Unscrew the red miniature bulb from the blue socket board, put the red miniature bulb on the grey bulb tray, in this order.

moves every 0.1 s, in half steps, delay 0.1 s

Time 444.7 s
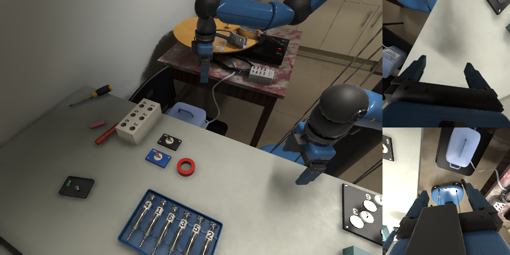C549 R511611414500600500498500600094e588560434 L571622319500600500502500400094e644587341

hold
B502502498
B508506491
B516512483
B523516477
B527519473
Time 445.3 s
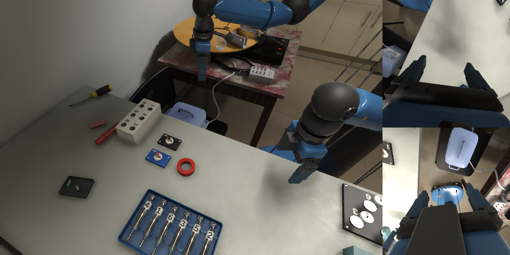C549 R508610417500600500501500600094e585560434 L565622320499600500499500400094e640587339

B528520471
B526520472
B522516476
B516512483
B508506491
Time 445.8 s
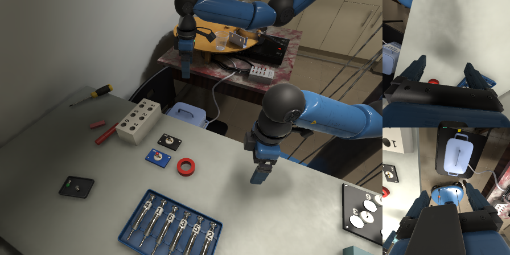C549 R495611422500600500511500599094e575560432 L542623320500600500489500401094e619587332

B503502496
B504501495
B510504491
B515506486
B519508482
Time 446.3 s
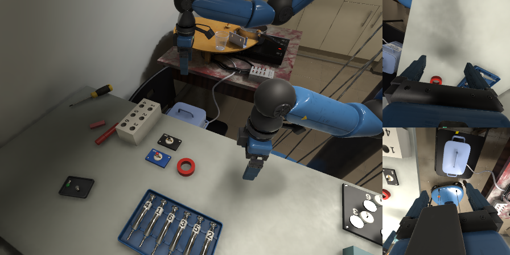C549 R494610426500600500514500599094e572560433 L538621322499600500486500401094e613587331

B523509478
B527510475
B530511473
B531511471
B532511469
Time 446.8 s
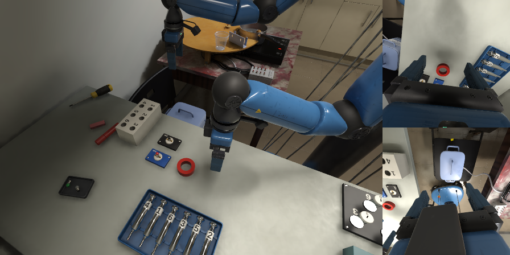C549 R482611437500600500523500597094e563560436 L516622330500600500477500403094e595587332

B532512468
B532512469
B532512470
B530511472
B527510474
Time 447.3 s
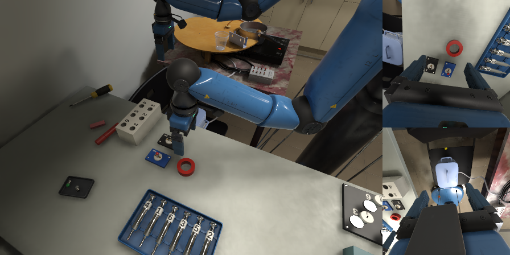C549 R471611453500600500535500594094e551560443 L492622343500600500465500406094e571587335

B523509478
B520508481
B515506485
B511504490
B506502494
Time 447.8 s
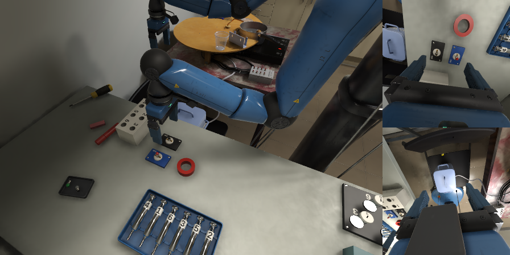C549 R465611464500600500542500591094e544560448 L478622352500600500458500409094e554587339

hold
hold
hold
hold
hold
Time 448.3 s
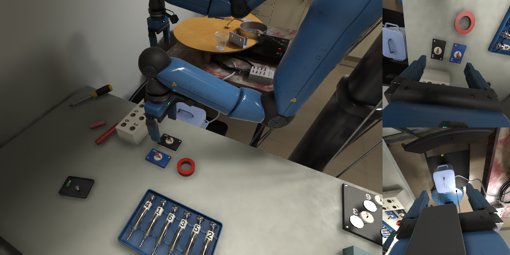C549 R465611465500600500542500591094e543560449 L477622353500600500458500409094e552587340

hold
L496502497500524500460
L495502493500550500460
L492504488500570500460
L487508483500586500467
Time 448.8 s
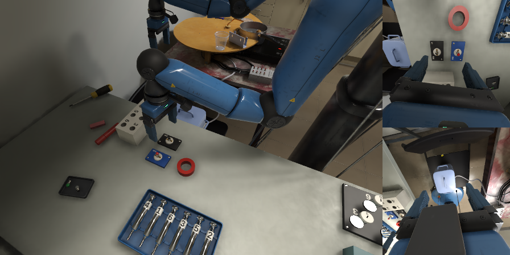C549 R465611465500600500542500591094e543560449 L476623352500600500436500423078e552587340

L486512481500592500500
L484514480500594500500
L486516481500594500500
L487518483500594500500
L489520485500594502500
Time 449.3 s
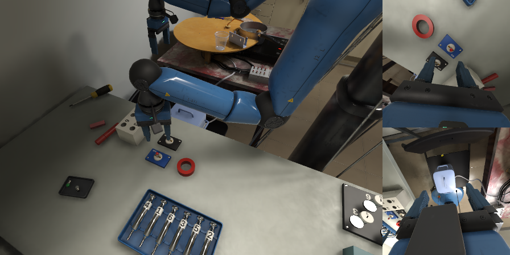C549 R465611465500600500542500591094e543560449 L472627347501600500400501501052e550587339

L490520488500594502500
L492524488500594500500
L492524490500594500500
L495522493500594500500
L497518495500590500500
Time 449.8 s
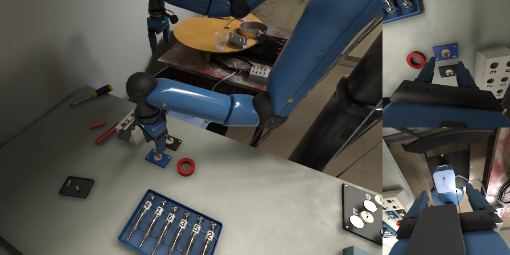C549 R465611465500600500542500591094e543560449 L470633344500600500438500579052e548587339

L500512498500574502500
L500506500500554502500
L500502500500528500500
L500500500500508500500
hold
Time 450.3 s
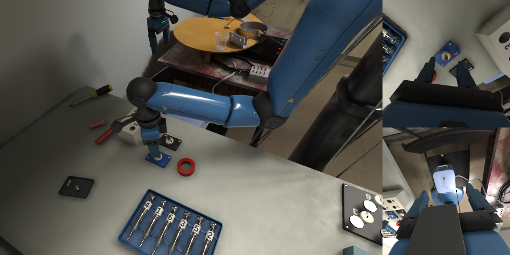C549 R465611465500600500542500591094e543560449 L469636343500600500485500599052e549587339

hold
L502512500500500500494
L504526501
L504534501
L502534500500500500494
L500526500
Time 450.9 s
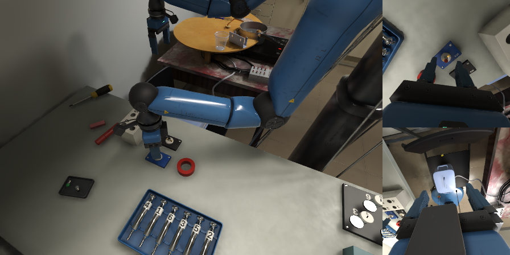C549 R465611465500600500542500591094e543560449 L470641343500600500485500599046e549587339

L500516500500500500494
L500508498
L500502500500500500494
L500498500
L500498500500500500494
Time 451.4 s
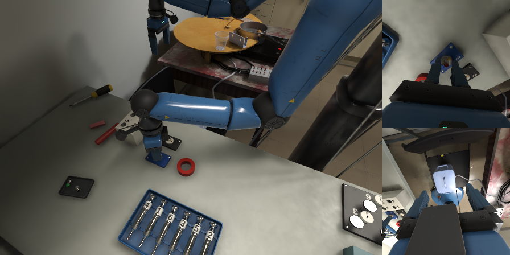C549 R465611465500600500542500591094e543560449 L470645343500600500485500599028e549587339

hold
L500500500500500500494
hold
L500498500500500500494
hold
